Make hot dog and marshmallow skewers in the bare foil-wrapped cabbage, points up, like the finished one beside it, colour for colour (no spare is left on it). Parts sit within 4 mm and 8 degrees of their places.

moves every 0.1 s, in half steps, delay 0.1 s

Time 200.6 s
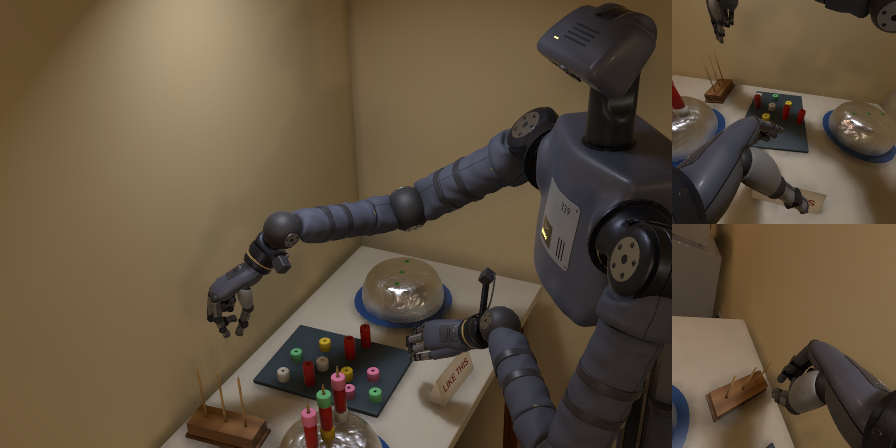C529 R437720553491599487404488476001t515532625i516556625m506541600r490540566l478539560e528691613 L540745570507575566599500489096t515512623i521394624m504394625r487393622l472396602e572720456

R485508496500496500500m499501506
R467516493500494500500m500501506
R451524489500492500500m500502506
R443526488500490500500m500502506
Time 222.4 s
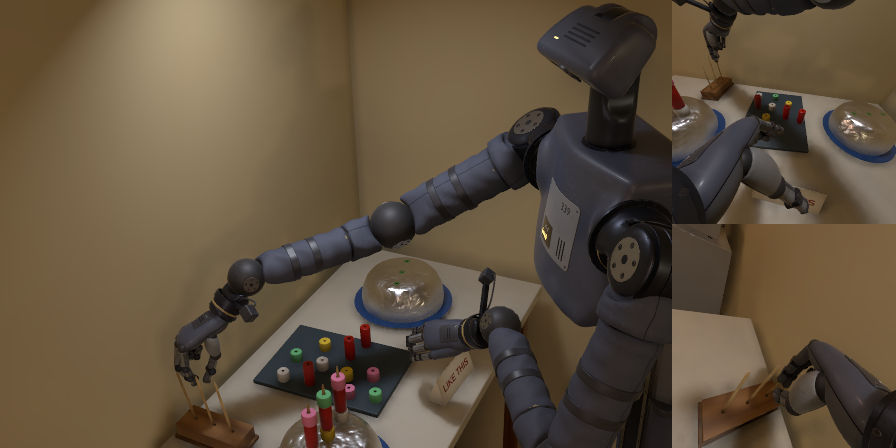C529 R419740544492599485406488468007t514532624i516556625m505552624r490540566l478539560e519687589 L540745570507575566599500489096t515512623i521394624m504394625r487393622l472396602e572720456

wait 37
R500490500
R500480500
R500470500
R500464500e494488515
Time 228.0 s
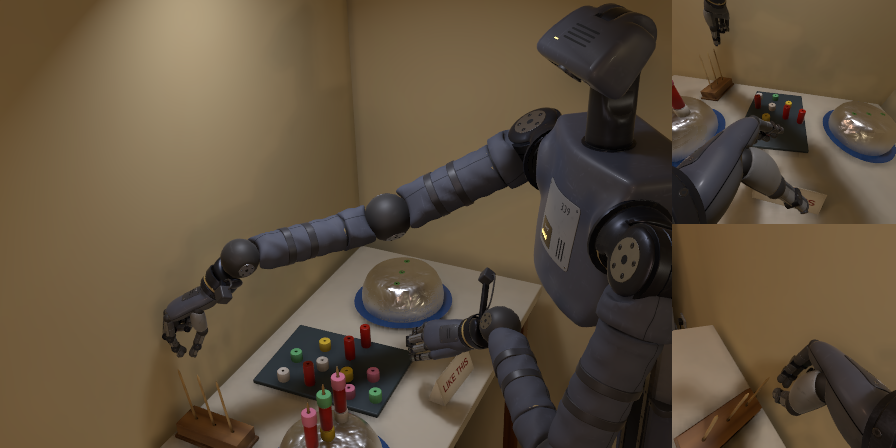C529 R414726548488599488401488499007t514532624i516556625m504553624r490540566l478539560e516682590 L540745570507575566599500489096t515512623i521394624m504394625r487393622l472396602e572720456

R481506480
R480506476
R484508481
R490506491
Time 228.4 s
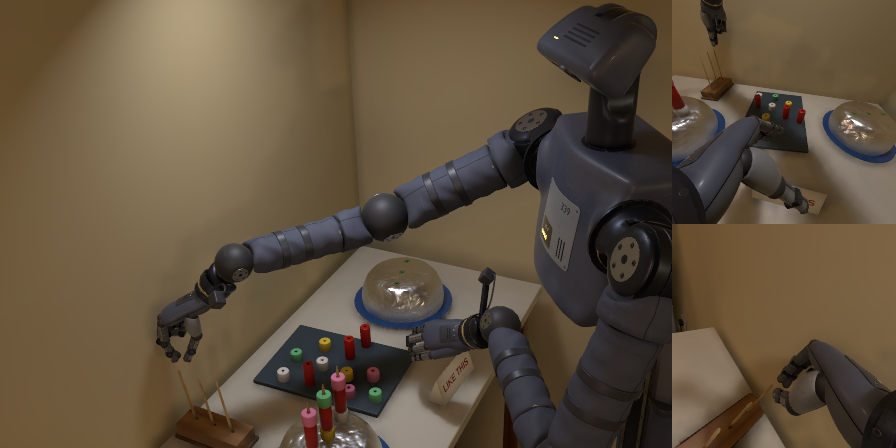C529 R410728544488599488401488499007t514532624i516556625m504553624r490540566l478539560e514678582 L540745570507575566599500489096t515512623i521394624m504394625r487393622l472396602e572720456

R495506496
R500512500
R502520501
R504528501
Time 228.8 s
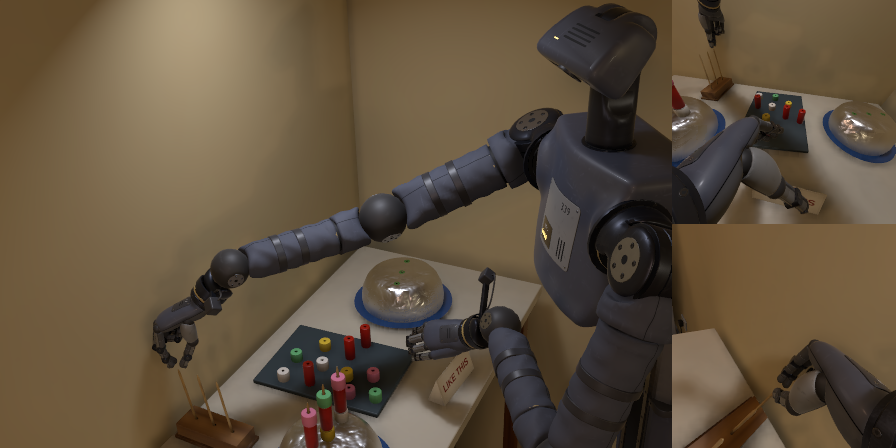C529 R410730544488599488401488499007t514532624i516556625m504553624r490540566l478539560e514678580 L540745570507575566599500489096t515512623i521394624m504394625r487393622l472396602e572720456

R504532501
R508534502
R510534501
R508528500
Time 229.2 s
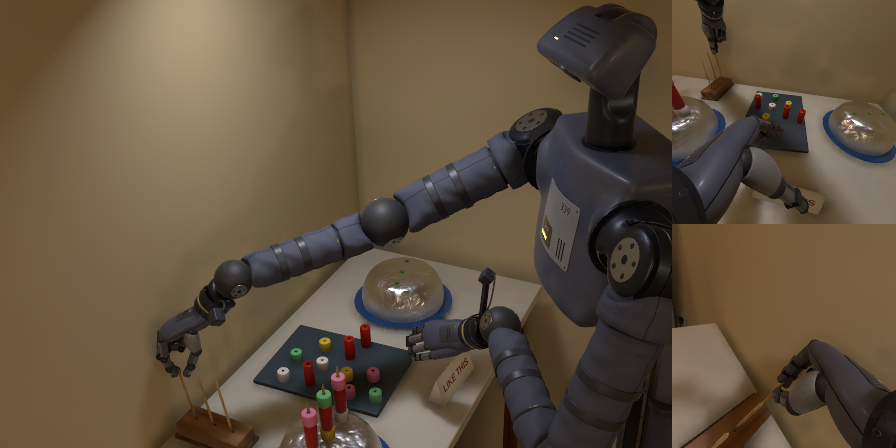C529 R411737544488599488401488499007t514532624i516556625m504553624r490540566l478539560e515681579 L540745570507575566599500489096t515512623i521394624m504394625r487393622l472396602e572720456

R504518501
R502510501
hold
hold
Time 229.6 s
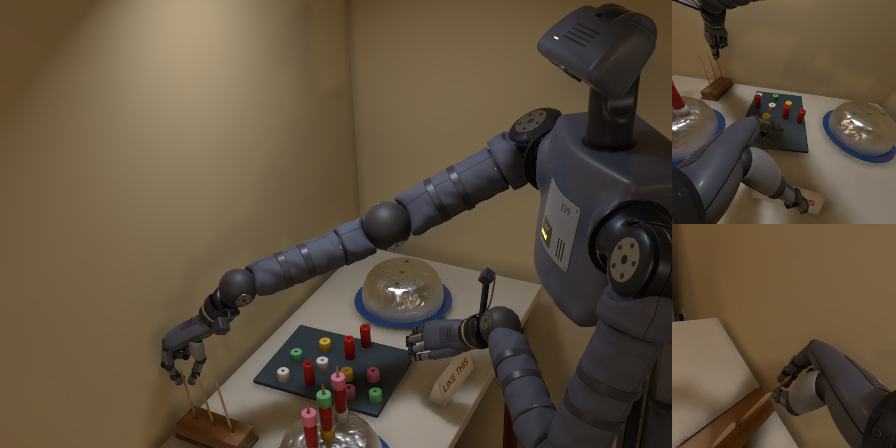C529 R412741544488599488401488499007t514532624i516556625m504553624r490540566l478539560e515681578 L540745570507575566599500489096t515512623i521394624m504394625r487393622l472396602e572720456

hold
Rt500502501
hold
Rt500503500
Rt501506499
Rt501506499
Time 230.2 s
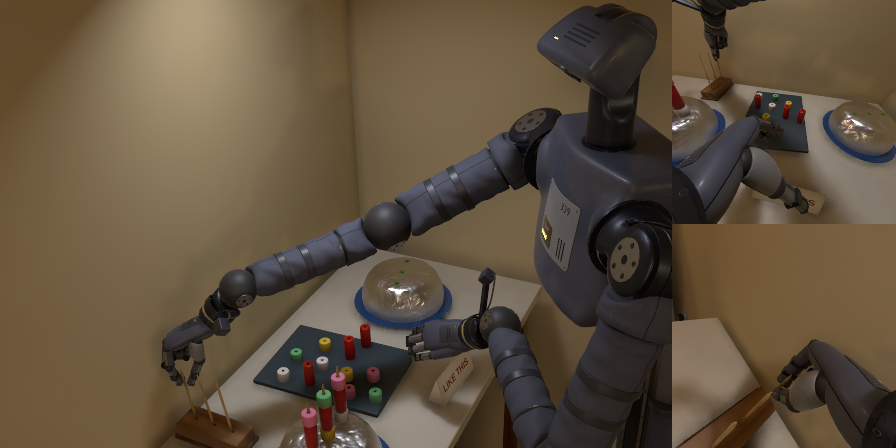C529 R412740544488599488401488499004t514535625i516556625m504553624r490540566l478539560e515681578 L540745570507575566599500489096t515512623i521394624m504394625r487393622l472396602e572720456

Rt501506499
hold
Rt500505499
Rt500504500
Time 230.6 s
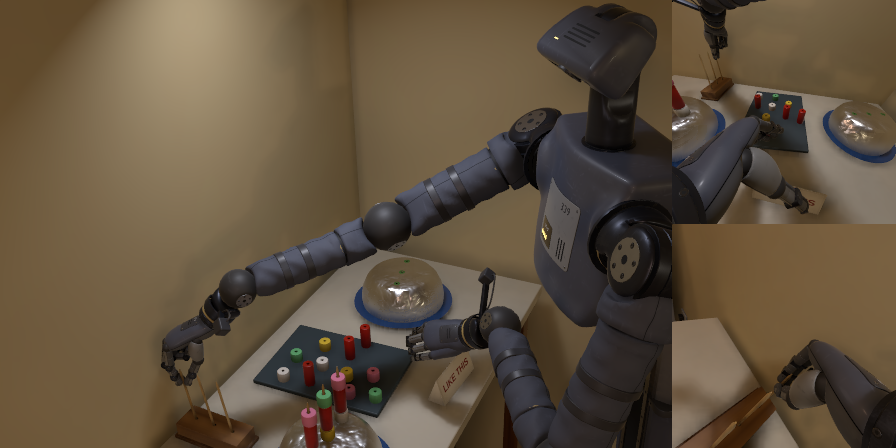C529 R412740544488599488401488499000t515540624i516556626m504553625r490540566l478539560e515681578 L540745570507575566599500489096t515512623i521394624m504394625r487393622l472396602e572720456

hold
Rt500504500
Rt500504499
R502498501t499502499
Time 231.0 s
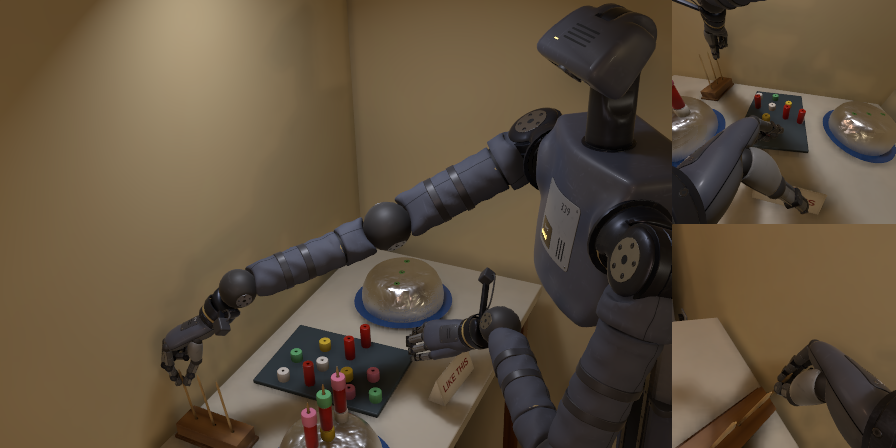C529 R412740544488599488401488499000t515542625i516557626m504554625r490540566l478539560e515681578 L540745570507575566599500489096t515512623i521394624m504394625r487393622l472396602e572720456

R510496503
R517492505
R515476506
R508460502
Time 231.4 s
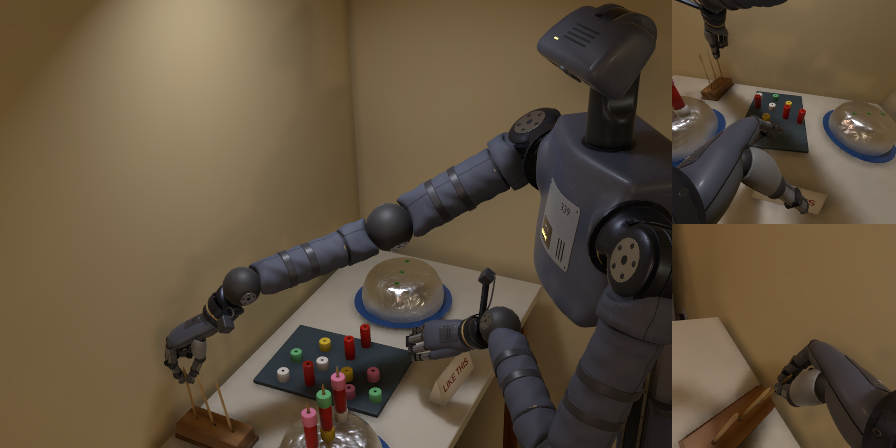C529 R414738545488599489401488499000t515541624i516557626m504554625r490540566l478539560e517685584 L540745570507575566599500489096t515512623i521394624m504394625r487393622l472396602e572720456

R502450501
R503450503e494488523
R509454511501502498500
R518460524500506500500
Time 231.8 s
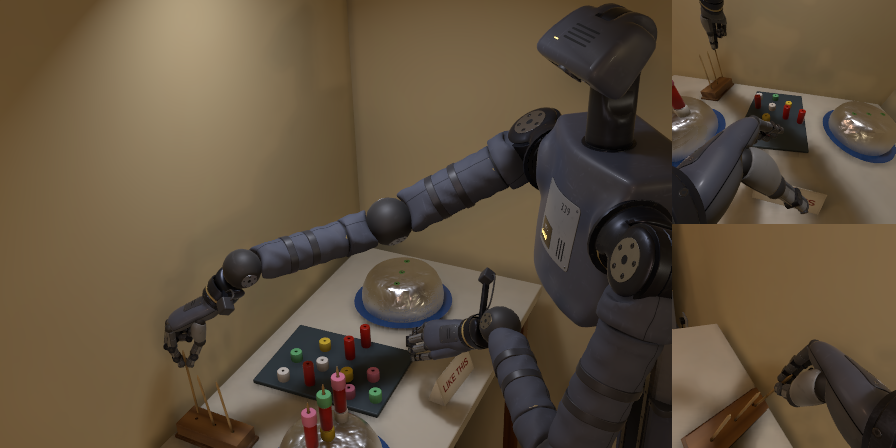C529 R415728546488599489401488500000t515541624i516557626m504554625r490540566l478539560e517683589 L540745570507575566599500489096t515512623i521394624m504394625r487393622l472396602e572720456

R535474547500514500500
R552484568500522500500
R563490582501524498500
R567490587501526498500
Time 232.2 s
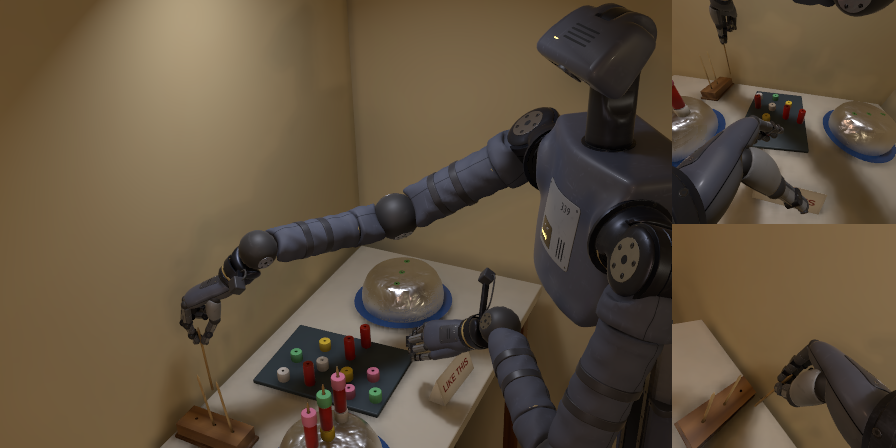C529 R425723559486599491402488513000t515541624i516557626m504554625r490540566l478539560e523689604 L540745570507575566599500489096t515512623i521394624m504394625r487393622l472396602e572720456

R567490589500526500500
R567492587500526500500e551512578
R569492590501526498500
R569492590501526498500
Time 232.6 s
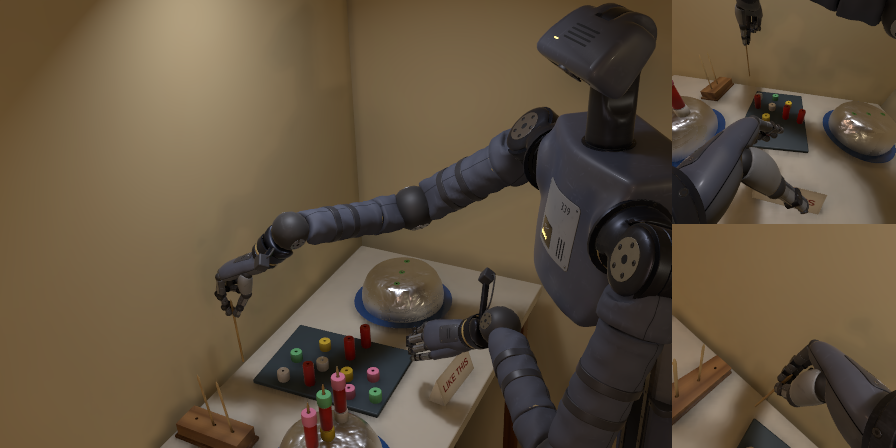C529 R439721578485599494406487532000t515541624i516557626m504554625r490540566l478539560e534692621 L540745570507575566599500489096t515512623i521394624m504394625r487393622l472396602e572720456

R567492589499528498500
R567492589501528498500
R567492589501526498500
R567492587500526500500
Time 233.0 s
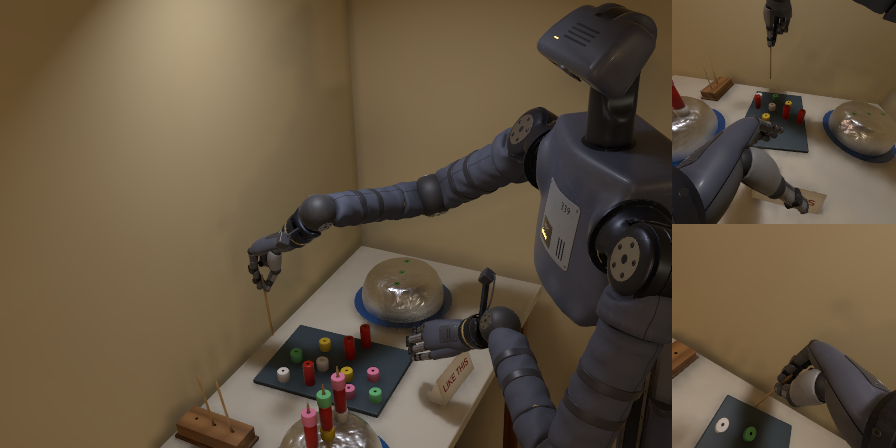C529 R453719597484599497414488550000t515541624i516557626m504554625r490540566l478539560e546692634 L540745570507575566599500489096t515512623i521394624m504394625r487393622l472396602e572720456

R570492586500528500500e560476562
R574490585501528498500
R578490580501528498500
R582492572501528498500
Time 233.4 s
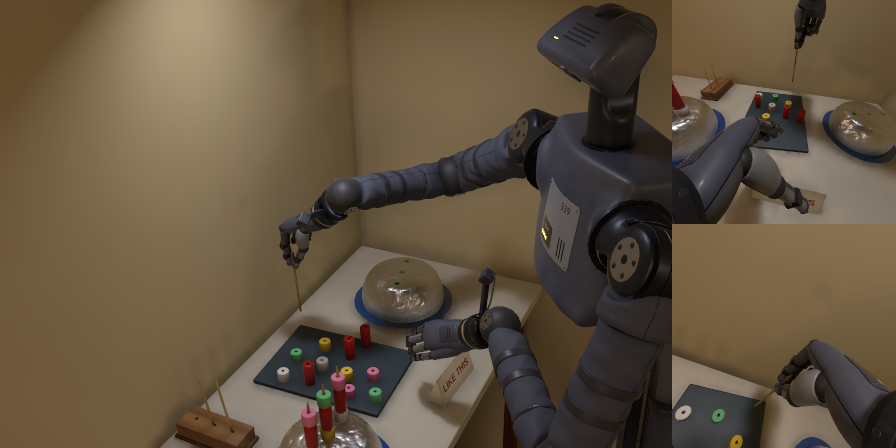C529 R468717616483599500426488566000t515541624i516557626m504554625r490540566l478539560e559686647 L540745570507575566599500489096t515512623i521394624m504394625r487393622l472396602e572720456

R588492566501528498500
R594490559500526500500
R596492549500524500500e565416551
R595492541501522498500e551382549
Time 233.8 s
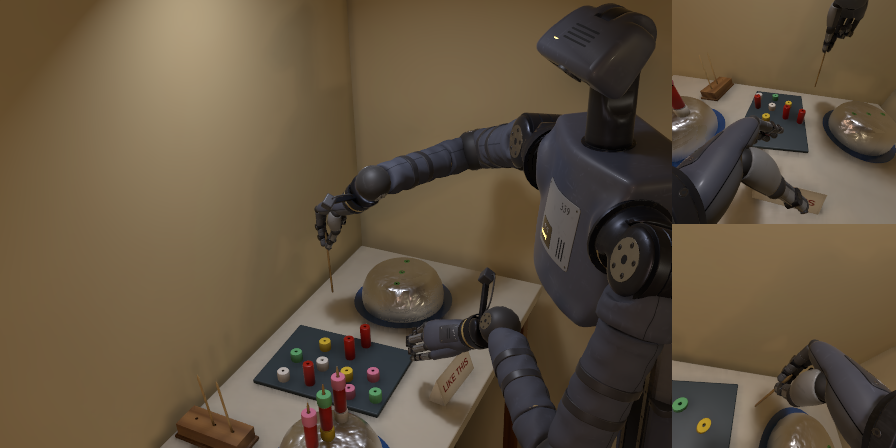C529 R488715628483598503440487579000t515541624i516557626m504554625r490540566l478539560e574673659 L540745570507575566599500489096t515512623i521394624m504394625r487393622l472396602e572720456

R584492527501520498500e522344541
R570494515499516498500e490312522
R563496511499514498500e472324496
R570494515499516498500
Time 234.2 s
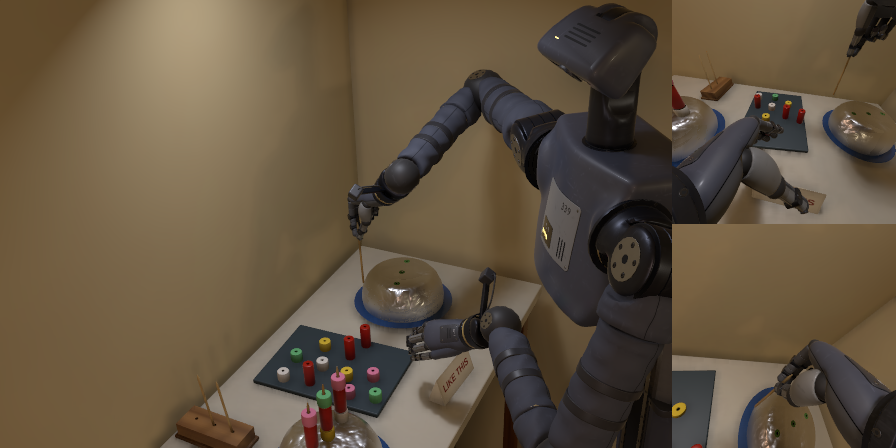C529 R504714633484599505450487586000t515541624i516557626m504554625r490540566l478539560e574637663 L540745570507575566599500489096t515512623i521394624m504394625r487393622l472396602e572720456

R588494520499520498500
R587498522500520500500
R562514515500514500500
R533522507501508498500
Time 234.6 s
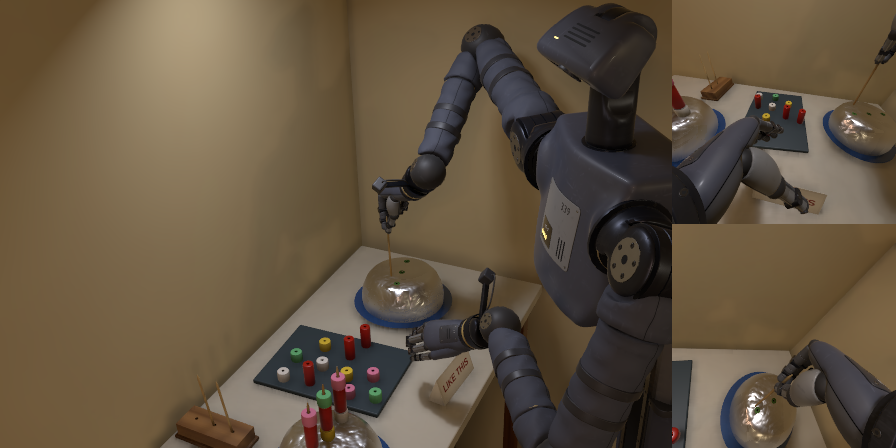C529 R520714637484599507461488591000t515541624i516557626m504554625r490540566l478539560e574619660 L540745570507575566599500489096t515512623i521394624m504394625r487393622l472396602e572720456

R510516503501504498500
R500506500
hold
hold
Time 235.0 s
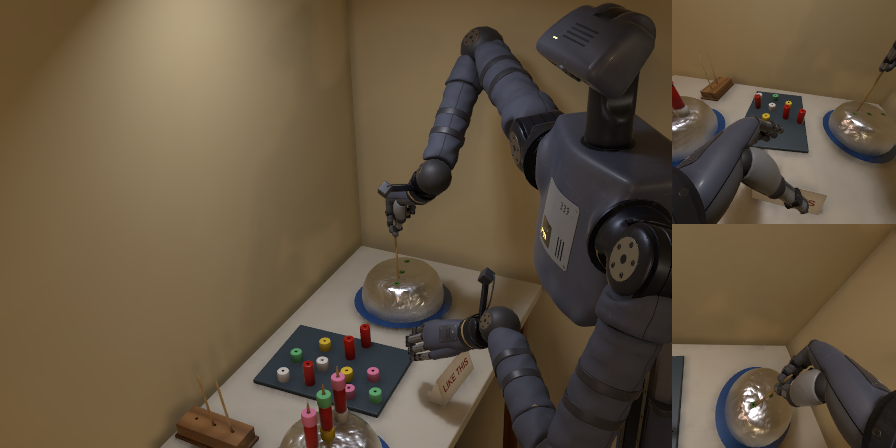C529 R521717637485599507463488592000t515541624i516557626m504554625r490540566l478539560e574621660 L540745570507575566599500489096t515512623i521394624m504394625r487393622l472396602e572720456

hold
hold
hold
hold
